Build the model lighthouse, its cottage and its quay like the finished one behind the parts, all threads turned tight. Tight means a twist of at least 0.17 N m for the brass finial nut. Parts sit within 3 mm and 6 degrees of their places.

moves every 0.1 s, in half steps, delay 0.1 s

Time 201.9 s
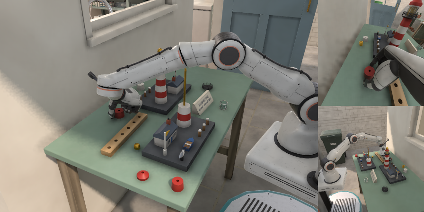C531 R453657509467590529566500575037t521526677i522607678m509562605r486557594l470555585e553569455

Rt500512500i500488500
Rt500502500i500497500
Rt501506498i501493498m500500498r500501497l500501498
Rt501512497i502488497m500500495r500500496l501500496
Rt501515497i502486497r500500496l501501496
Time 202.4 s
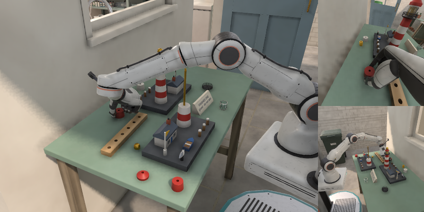C531 R453657509467590529566500575024t521535677i522598678m509562605r486557593l470555584e553569455

R503496500m500500495r500500496l501501496
Rt501514497m500500496r500500496l501501496
Rm500500496r500501496
Rm500500496r500501496l500501497
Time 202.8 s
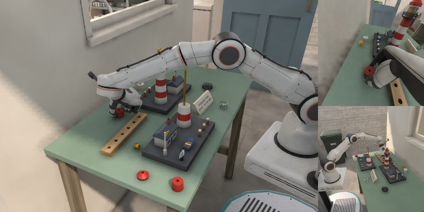C531 R453657509467590529566500575021t522537676i522597678m509562598r486557588l470557579e553569455

Ri501486497m500500496r500501496l500501497
Rm500500496r499501496l500501497
R503486500m500500496r499501497l500501497
R503466500
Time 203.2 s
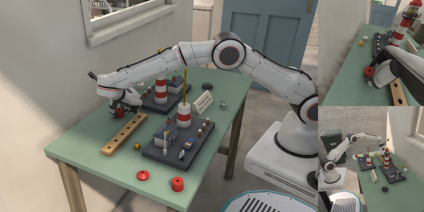C531 R453657509467590529566500575021t522537676i521597678m509562593r486558583l470558575e553569455

R509440498m500502498r500502498l500501498
R516420494500496500500
R529410491500494500500
R543408486500492500500m500500499r499502499
